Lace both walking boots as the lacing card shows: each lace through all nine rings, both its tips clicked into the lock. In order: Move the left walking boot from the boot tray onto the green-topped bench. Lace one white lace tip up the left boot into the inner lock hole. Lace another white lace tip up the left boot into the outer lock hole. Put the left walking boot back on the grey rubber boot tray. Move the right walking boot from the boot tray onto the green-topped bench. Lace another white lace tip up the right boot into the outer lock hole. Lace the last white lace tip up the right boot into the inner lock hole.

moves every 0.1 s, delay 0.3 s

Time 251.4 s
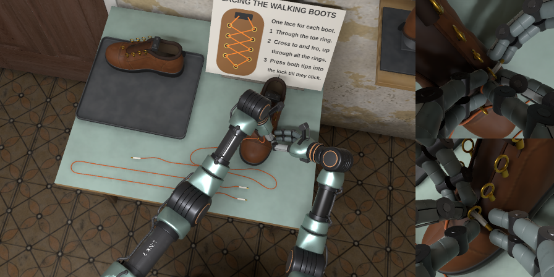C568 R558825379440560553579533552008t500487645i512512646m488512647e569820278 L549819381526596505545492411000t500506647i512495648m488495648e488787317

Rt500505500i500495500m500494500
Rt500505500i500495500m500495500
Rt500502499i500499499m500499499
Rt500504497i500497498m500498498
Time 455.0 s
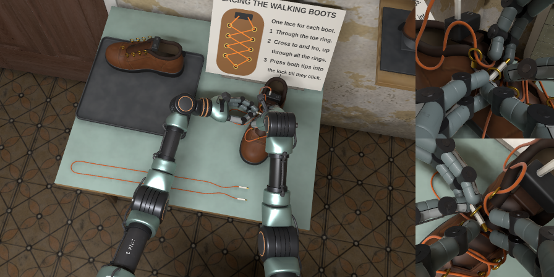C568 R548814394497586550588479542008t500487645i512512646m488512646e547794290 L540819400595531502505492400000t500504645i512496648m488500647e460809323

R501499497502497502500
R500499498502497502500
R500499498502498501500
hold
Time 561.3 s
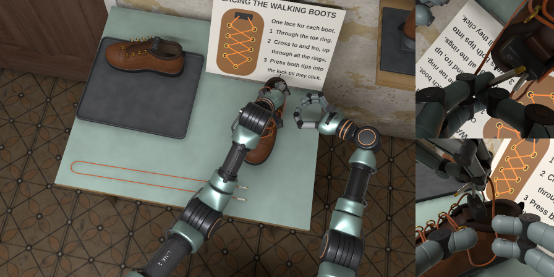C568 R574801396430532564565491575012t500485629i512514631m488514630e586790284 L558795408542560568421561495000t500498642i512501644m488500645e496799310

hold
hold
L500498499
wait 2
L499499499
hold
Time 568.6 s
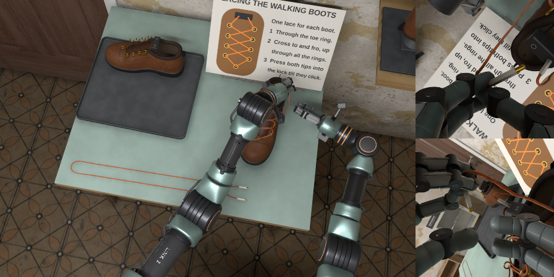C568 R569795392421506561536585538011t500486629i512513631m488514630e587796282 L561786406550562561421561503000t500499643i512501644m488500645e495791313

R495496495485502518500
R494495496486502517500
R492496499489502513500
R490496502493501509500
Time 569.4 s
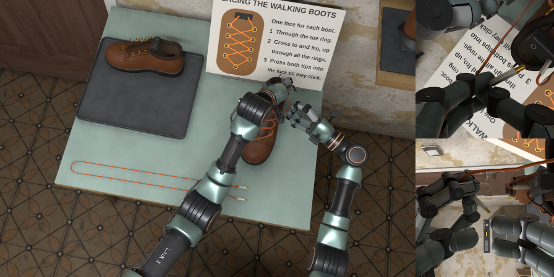C568 R563792392426492566493600503011t500486629i512513631m488514630e582810279 L561786406550562561421561503000t500499643i512501644m488500645e495791313

R493498504
R496498502
L500499498
hold
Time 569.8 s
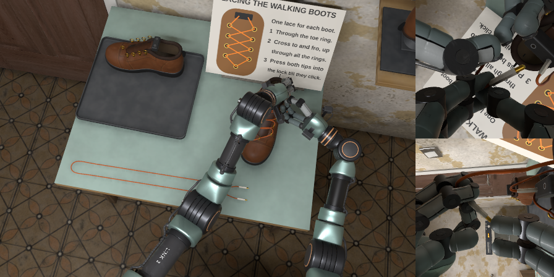C568 R560791396426492566493600503011t500486629i512513631m488514630e580806281 L561786406550562561421561503000t500499643i512501644m488500645e495791313

R499499498
hold
hold
hold
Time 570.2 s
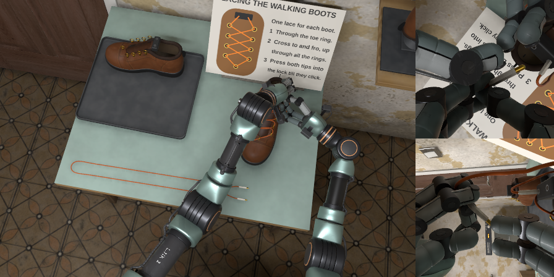C568 R559791396426493567493600503011t500486629i512513631m488514630e579806281 L561786406550562561421561503000t500499643i512501644m488500645e495792313

hold
R499498499
hold
hold
hold
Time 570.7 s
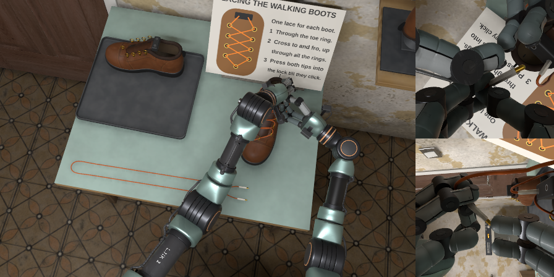C568 R559791396426493567493600503011t500486629i512513631m488514630e579806281 L561786406550562561421561503000t500499643i512501644m488500645e495792313

hold
hold
hold
hold
hold
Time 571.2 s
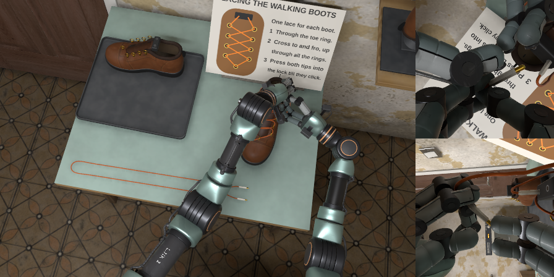C568 R559791396426493567493600503011t500486629i512513631m488514630e579806281 L561786406550562561421561503000t500499643i512501644m488500645e495792313

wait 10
R498499500
R496499501
R493499502500499499500
R492499503
R493499503
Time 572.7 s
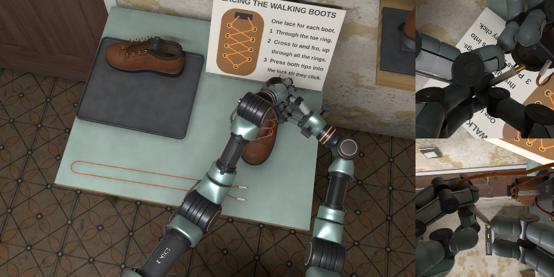C568 R559791397426493567493600503011t500486629i512513631m488514630e579805281 L561786406550562561421561503000t500499643i512501644m488500645e495792313

R495499503
R497499501
R498498499
hold
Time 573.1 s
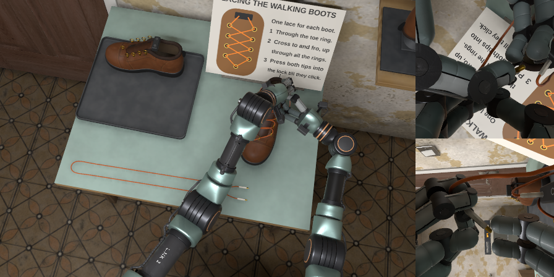C568 R556791399425493566494600503011t500486629i512513631m488514630e578802283 L561786406550562561421561503000t500499643i512501644m488500645e495792313

Rt500505500i500495500m500495500
hold
Ri500495500m500495500
Rt500504500i500495500m500495500
Ri500495500m500495500
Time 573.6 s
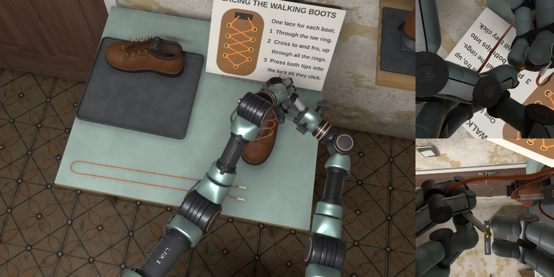C568 R556791399425493566494600503006t500488630i512511631m488512631e578800284 L561786406550562561421561503000t500499643i512501644m488500645e495792313

Rt500504500
Rt500500499i500499499m500500499
Rt500502497i500498497m500500498
Rt500502497i500497497m500499498
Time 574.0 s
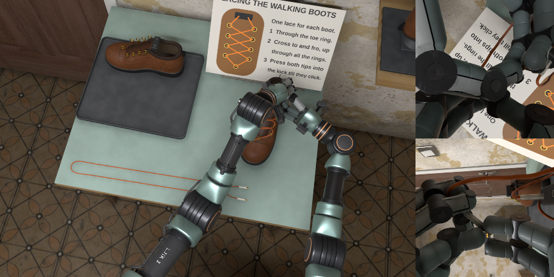C568 R556791399425493566494600503000t500492630i512506631m488506631e578800284 L561786406550562561421561503000t500499643i512501644m488500645e495792313

hold
Rt500503498i500496498m500498499
Rm500498500
Rt500502499i500497499m500500501
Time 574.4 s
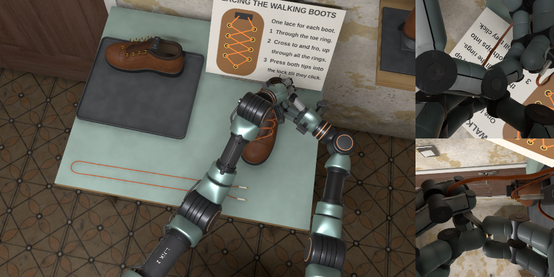C568 R556791399425493566494600503000t500492629i512506630m488505629e578800284 L561786406550562561421561503000t500499643i512501644m488500645e495792313

hold
hold
hold
hold
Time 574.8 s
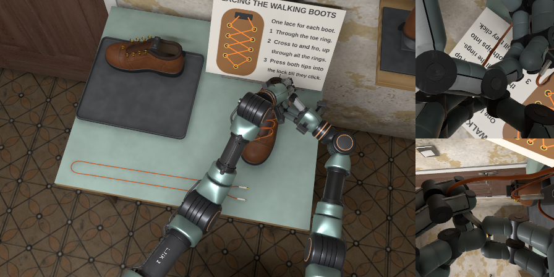C568 R556791399425493566494600503000t500492629i512506630m488504629e578800284 L561786406550562561421561503000t500499643i512501644m488500645e495792313

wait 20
Lt500495498i500502499m500506498
Lt500497499i500501500m500504499
Lt500498499i500500501
Lt500499499m500504498
Lt500499500
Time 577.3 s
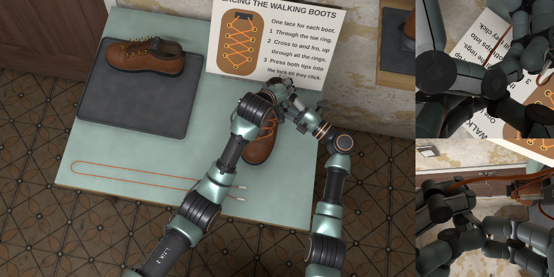C568 R556791399425493566494600503000t500492629i512506630m488504629e578800284 L561786406550562561421561503000t500499643i512501644m488500645e495792313

Li500499500m500503499
Lt500499500
Lt500500501
Lt500503501i500496501m500500499
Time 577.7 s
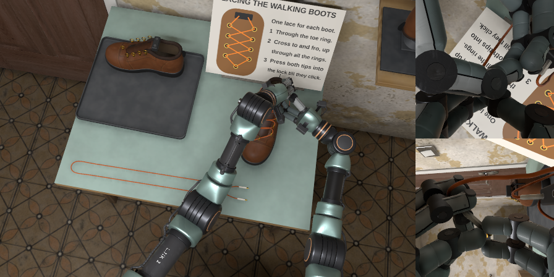C568 R556792399425493566494600503000t500492629i512506630m488504629e578800284 L561786406550561561421561503000t500500643i512501645m488499646e495792313

Lt500509501i500491501m500494500
Lt500513502i500488502m500490500
Lt500515503i500487502m500490501
Lt500516504i500486503
Lt500511504i500490503
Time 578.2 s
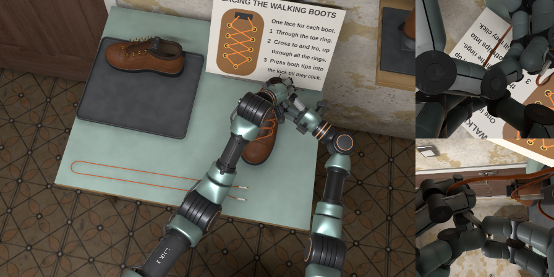C568 R556791399425493566494600503000t500492629i512506630m488504629e578800284 L561786406550562561421561503000t500500642i512500644m488498645e495792313

hold
Lt500499500
R499499498502501498500 L499498498
R499499499505502496500 L498498498500500501500
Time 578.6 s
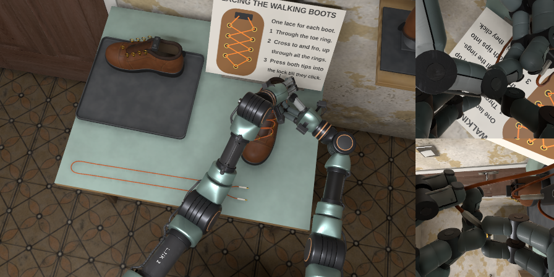C568 R556791399425493566494600503000t500492629i512506630m488504629e578800284 L561786406550562561421561503009t500514646i512488646m488489647e495792313

R499501499508502494500 L498498497499500503500
R499501500511503492500 L497497496499499504500
R500502500512503491500 L497497495499499504500
R500501500512503491500 L498497496499499503500
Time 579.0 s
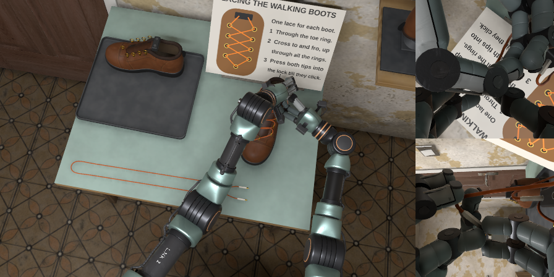C568 R556792399426493567497600506000t500492629i512506630m488504629e578801283 L561786406549562561421561503008t500513646i512487647m488488647e495791313

R500501501512504491500 L498497496498499504500
R500501501512504491500 L498497496498499504500
R500501500511503491500 L497498496499499504500
R500501500512503491500 L497498496499499504500
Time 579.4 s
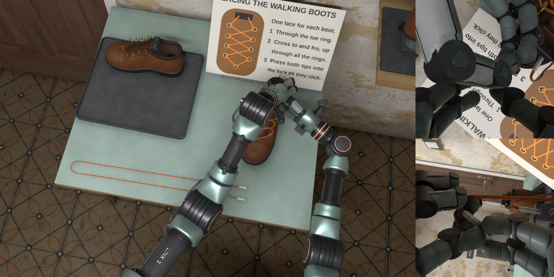C568 R556793400428492569512596523000t500492629i512506630m488504629e577803283 L560785405545566561417556501008t500513646i512487647m488488647e496788313

R500501501512503491500 L498498497499499503500
R500501501512504491500 L499499498499499503500
R500500501512504491500 L499500498499499504500
R500500501511503492500 L499499498499499504500
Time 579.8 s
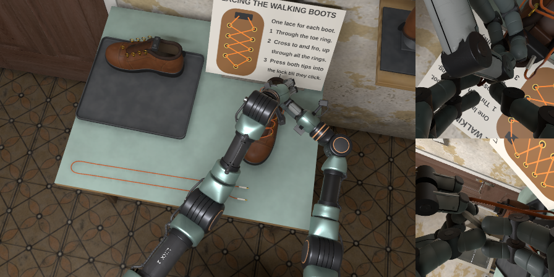C568 R557794401430491571525590536000t500492629i512506630m488504629e577803283 L559785404540569560414551499008t500513646i512487647m488488647e497787313

R501499501512503491500 L499499498499499504500
R501500501511503491500 L499500498499499504500
R501500500509503493500 L499500498499499503500
R500499499507502495500 L499500499499499502500
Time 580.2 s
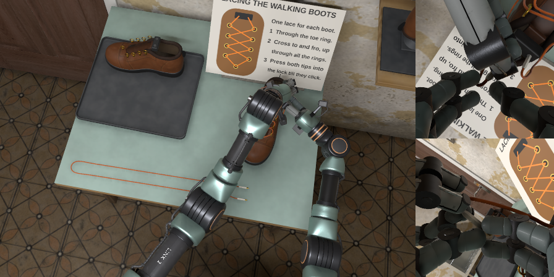C568 R557795403432488572538579548000t500492629i512506630m488504629e577803283 L559785403536572560412547497008t500513646i512487647m488488647e497783313

hold
R499498498
R499499498500500500500
hold
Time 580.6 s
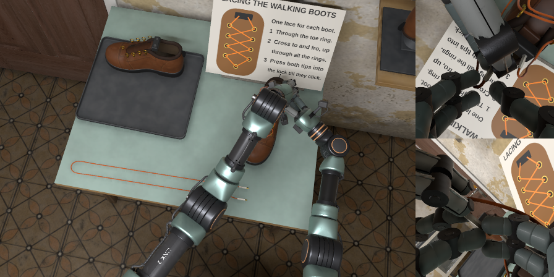C568 R558795404433486573548567556000t500492629i512506630m488504629e577802283 L559786403532574559410542495008t500513646i512487647m488488647e498780313

hold
R499498497
hold
hold
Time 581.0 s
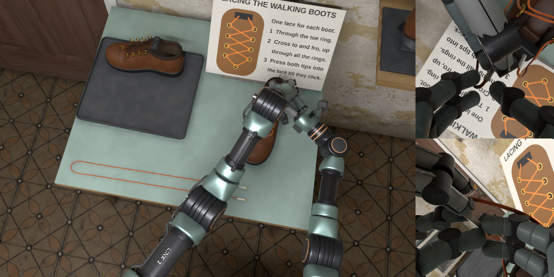C568 R558795404433486573549566557000t500492629i512506630m488504629e577801284 L559785403531574559409542495008t500513646i512487647m488488647e498780313

hold
L498496496t500503500i500498500m500497500
L497493494
L496490491
R499498497500500499500 L495488489
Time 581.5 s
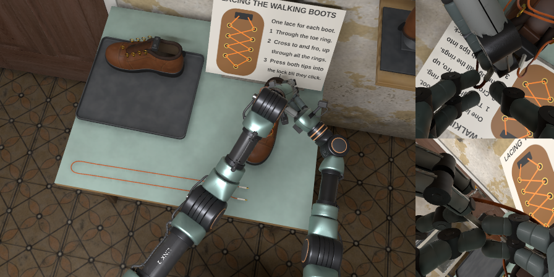C568 R558795404433486573549566557000t500492629i512506630m488504629e577802283 L558785403531574559409542495008t500513646i512487647m488488647e498780313

R501497496499500496500 L494487488499500496500
R503496494498500492500 L494490489497500492500
R504495492496500485500 L494493492494499486500
R505494491494500480500 L494496493492499481500
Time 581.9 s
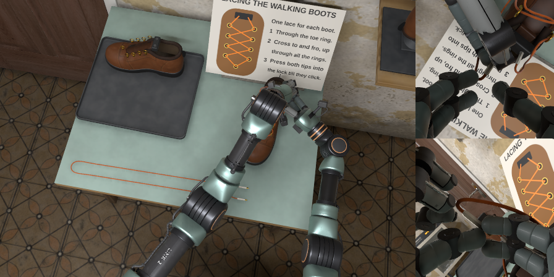C568 R558795404433487573549566557000t500492629i512506630m488504629e577802283 L557781400532574559410543495013t500516646i512486647m488485647e498782312

R507493490493500478500 L494497494492499479500
R507492490493500476500 L494499494492499478500
R507492490493500476500 L495500494492499478500
R507492490493500476500 L495501493492498477500
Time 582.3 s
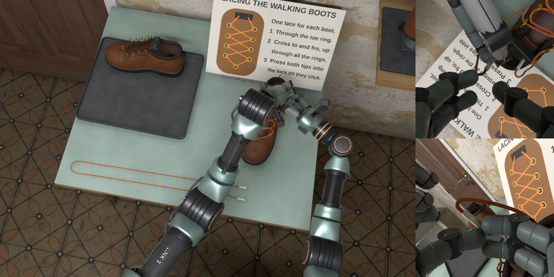C568 R560794401433508574563558552000t500492629i512506630m488504629e578804282 L555779397547571553421560489014t500516646i512486647m488485647e494789314

R507493490492500476500 L496501493491498477500
R507492490492500476500 L497502493491499477500
R506492490492500476500 L497504493492499477500
R505493490493500477500 L497505493492499478500
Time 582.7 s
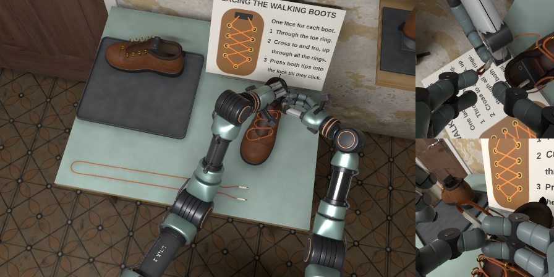C568 R563792397440537571580539546000t500492629i512506630m488504629e578798284 L553779394566559546444580478014t500516646i512486647m488485647e488799316

R505493490493500476500 L497506493492499477500
R505494491493500476500 L499506492492499477500
R505494491492501476500 L499509492492499477500
R504494491492501476500 L500509492492499477500
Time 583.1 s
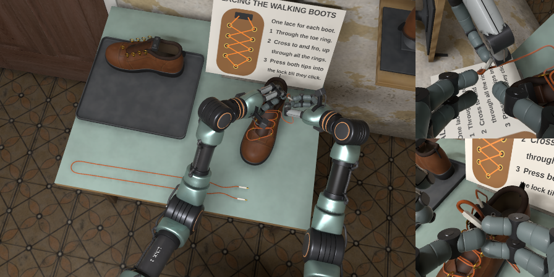C568 R566790393457563565589517542000t500492629i512506630m488504629e574790287 L553780392582542540471589465014t500516646i512486647m488485647e481811314

R503494491493500476500 L500509492492498477500
R503495491493500476500 L501509491492498478500
R503496491493500476500 L503510491492499477500
R502496492493500477500 L503509491492499478500
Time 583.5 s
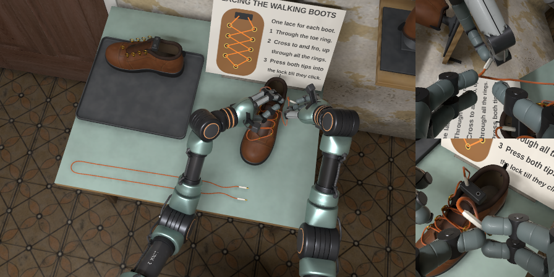C568 R569789390482581556591491541000t500492629i512506630m488504629e568781289 L553784389591519537501588453014t500516646i512486647m488485647e476823308

R502496493494500481500 L505509493493499481500
R501497494495500485500 L507506495495499485500
R501498495497501491500 L509502499497500492500
L511500503499500497500
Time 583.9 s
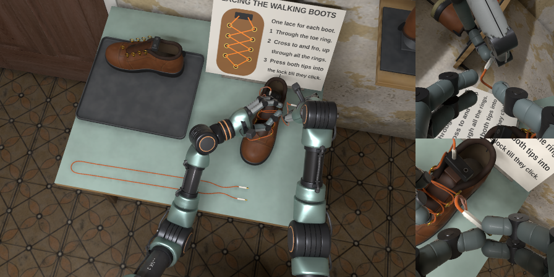C568 R571788387507588547585470544000t500492629i512506630m488504629e562775290 L553787386592498538525578443014t500516646i512486647m488485647e475831301

R500500498500500499500 L512497504
L512497504
L510497504
L509497503
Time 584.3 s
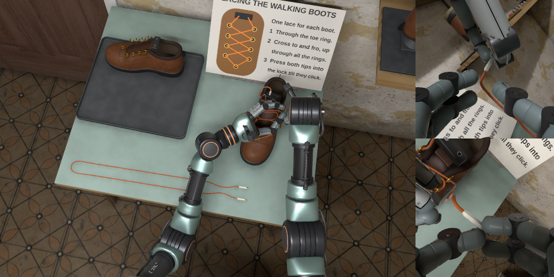C568 R571787386520588542580461545000t500492629i512506630m488504629e559772290 L557788386591488539536571439014t500516646i512486647m488485647e477833298

L506498502
R500499498
hold
hold
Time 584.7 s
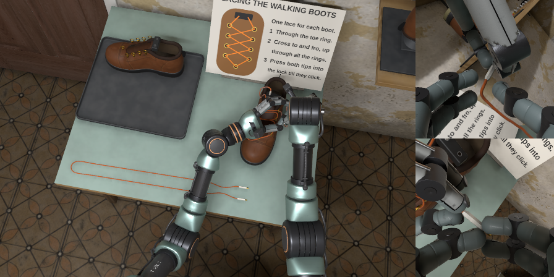C568 R571787386520588542580460545000t500492629i512506630m488504629e559772290 L561788388591488539536571439014t500516646i512486647m488485647e480830299

hold
L501499499
R501499498
hold
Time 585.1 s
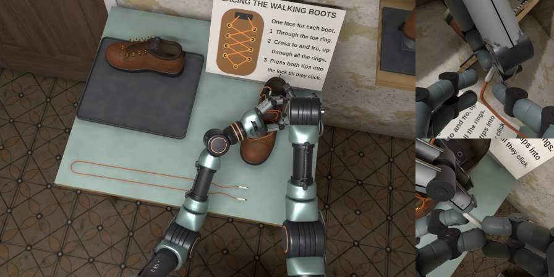C568 R571787386520588542580460545000t500492629i512506630m488504629e559772290 L562788388591488539536571439014t500516646i512486647m488485647e481830299

L500499498
hold
hold
hold
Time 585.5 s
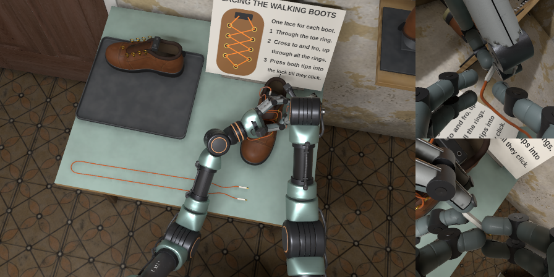C568 R571787386520588542580460545000t500492629i512506630m488504629e559772290 L562788388591488539536571439014t500516646i512486647m488485647e481830299

hold
Lt500496500i500504500m500504500
Lt500494500i500506500m500505500
Lm500505500
Lt500494500i500506500m500506500
Lt500494500i500506500m500506500
Lt500499499i500502499m500501499
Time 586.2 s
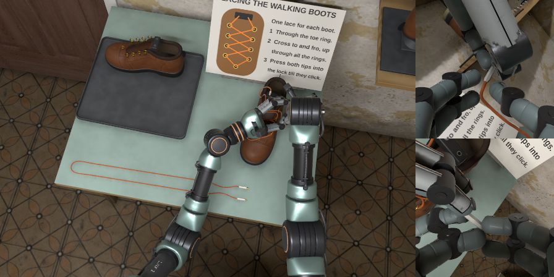C568 R571787386520588542580460545000t500492629i512506630m488504629e559772290 L562788388591488539536571439005t500511646i512490647m488489647e481830299

Lt500495498i500505498m500504498
Lt500492497i500508497m500506498
Lt500491496i500508497m500506498
Lt500492497
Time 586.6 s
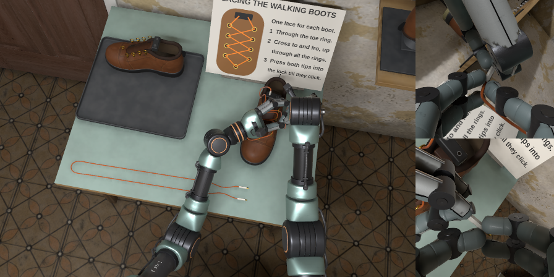C568 R571787386520588542580460545000t500492629i512506630m488504629e559772290 L562788388591488539536571439000t500508645i512493647m488494646e481830299

hold
hold
hold
hold
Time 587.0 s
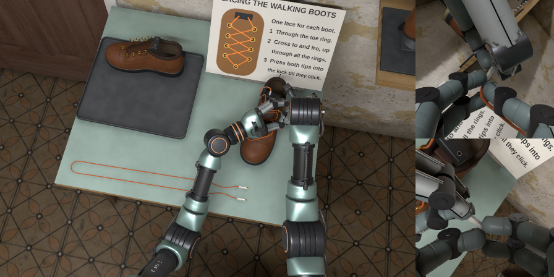C568 R571787386520588542580460545000t500492629i512506630m488504629e559772290 L562788388591488539536571439000t500506645i512494647m488497645e481830299

hold
hold
hold
hold
Rm500499500
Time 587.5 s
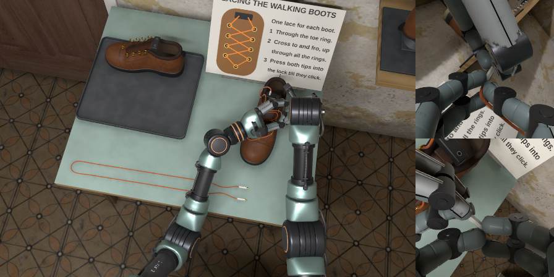C568 R571787386520588542580460545000t500492629i512506630m488504629e559772290 L562788388591488539536571439000t500505645i512494647m488497645e481830299

Rt500501500i500499500
Rt500499500i500501500m500501500
Rt500498500i500502500m500502500
Rt500497500i500503500m500504500
Rt500496500i500505500m500505500
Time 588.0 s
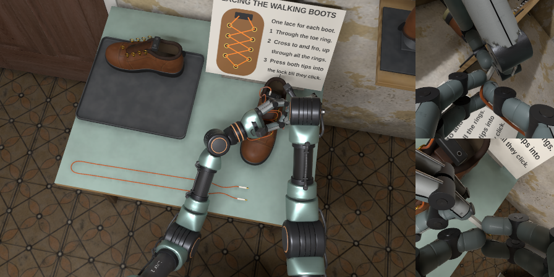C568 R571787386520588542580460545000t500492629i512506631m488504630e559772290 L562788388591488539536571439000t500505645i512494647m488497645e481830299

Rt500494500i500506500m500507501
Ri500505500m500506501
Rt500498500m500505501
Lt500495498i500506498m500502500
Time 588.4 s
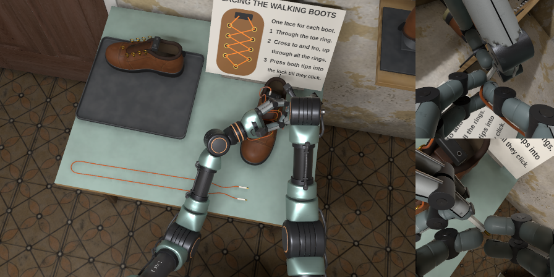C568 R571787386520588542580460545002t500489629i512509631m488507629e559772290 L562788388591488539536571439000t500505645i512494647m488497645e481830299

Ri500501500 Lt500497499i500505498m500500501
R501498497 L500498499
R503497496 Lm500501499
R507495493 L501495504499501500500
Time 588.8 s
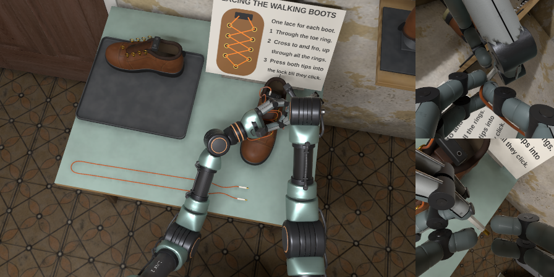C568 R571787386520588542580460545011t500485629i512513631m488514631e559772290 L562788388591488539536571439000t500506645i512493647m488497646e481830299

R510493490 L503492511498502501500
R513496487 L505487519497503501500
R514500485 L507484526495503501500
R512503486 L507482530494504502500
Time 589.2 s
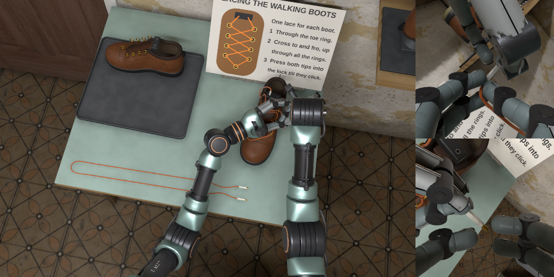C568 R573786385520588542580460545012t500485629i512514631m488514631e559773290 L562787389591488539536570439000t500506645i512493647m488496646e481829300

R508503489 L508481531494504503500
R504502492 L506483529495503506500t500496498i500506498m500502500
R501500496 L505488523497500511500t500495497m500503499
L504494518499497519500t500494497i500507497
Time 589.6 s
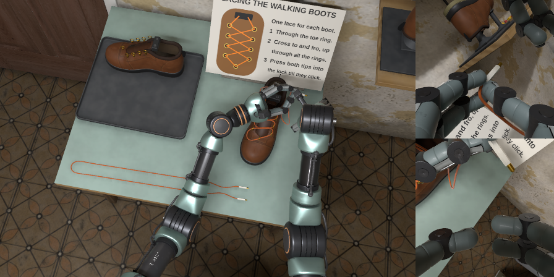C568 R578786379520588543580460545012t500485629i512514631m488514631e561782290 L566781401594493534530567431000t500506645i512493647m488496646e481810315

L503501513500494526500t500493497i500508497m500504498
L502504509502493530500
L501505506504493532500
R500499499501499502500 L499503502508497532500
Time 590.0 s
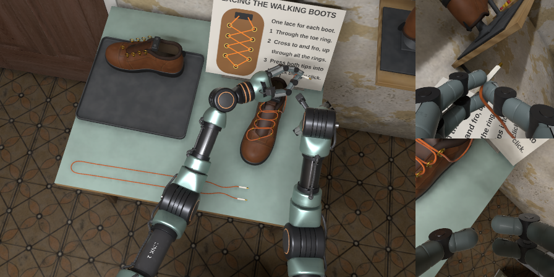C568 R579787378520588542580460545012t500485629i512514631m488514631e561783290 L569778410594508534519568429000t500506645i512494647m488497646e481795320

R499500501502498504500 L495502498512502532500
R499504504505495508500 L493501494514506531500
R498508508508491513500 L492501491516508531500
R499511510511488518500 L491501490516509530500
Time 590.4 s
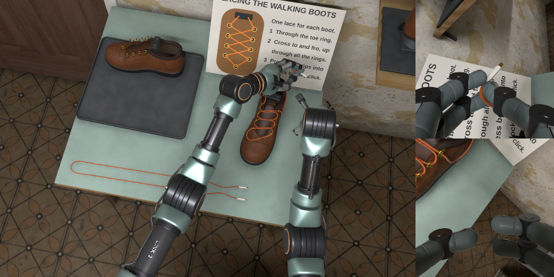C568 R578787378518588543580461546012t500485629i512514631m488514631e562783290 L569781414577546544488578438000t500505645i512494647m488497645e487772320

R498512513513486522500 L492503490516509531500
R497513514514485523500 L491501491515510531500t500495498i500506498m500501500
R496513514514485523500 L492501490514510531500
R496514514514485524500 L491503490512508528500t500497499i500505498m500501500
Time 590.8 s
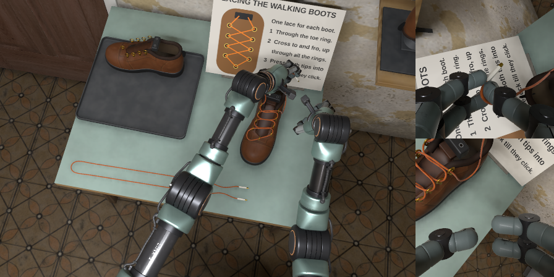C568 R577789382499585553580469551012t500485629i512514631m488514631e567789289 L566782412561562549453578459000t500505645i512494647m488498645e489766318

R496515514514485524500 L492507490510506523500t500496498
R497514514514486523500 L492513491505504515500
R496512514513487521500 L492516493500502508500t500495498i500506497
R497509511511490517500 L492516493497500505500t500496498
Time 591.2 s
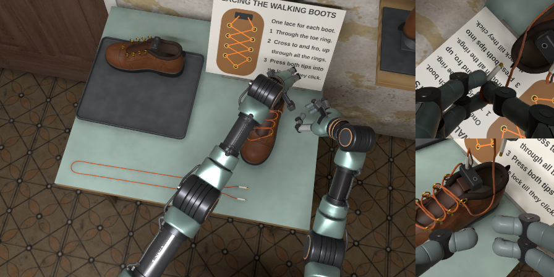C568 R575796389457562566575484564012t500485629i512514631m488514631e581798284 L562784410537572558417554485000t500506646i512494648m488497646e495767314

R498506507508493512500 L493515493497499503500i500505498m500501500
R498503502504497507500 L495512493498499502500
R498501499502499503500 L496508495498500501500
R499500498
